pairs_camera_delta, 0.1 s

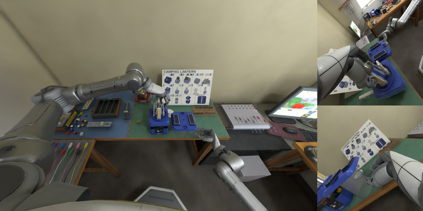R 245 171 685, -87 -18 47, 47 -64 61, 4, tips 16 36 134, 17 65 136, 7 47 80, -11 44 72. L 1 -1 625, 0 69 73, -100 5 -4, 56, tips 13 -14 134, 26 -86 135, 7 -86 135, -11 -47 60. Base. Head 8 46. Camera 684, 0 -69 -72

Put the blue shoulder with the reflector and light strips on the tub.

R: position x=+0 y=+0 z=+0 grip=-1 thumb thumb_x=-1 thumb_y=+0 thumb_z=+0 index index_x=+0 index_y=+0 index_z=+0 middle middle_x=+0 middle_y=-1 middle_z=-1 ring ring_x=+0 ring_y=+0 ring_z=+0 | L: position x=+0 y=+14 z=+15 rotation rx=-0.2 ry=+0.2 rz=-0.1 grip=-15 thumb thumb_x=-1 thumb_y=-18 thumb_z=-2 index index_x=+0 index_y=+9 index_z=-1 middle middle_x=+0 middle_y=+9 middle_z=-2 ring ring_x=+0 ring_y=+0 ring_z=+0 | base forward=+0 left=+0 turn_left=+0.0
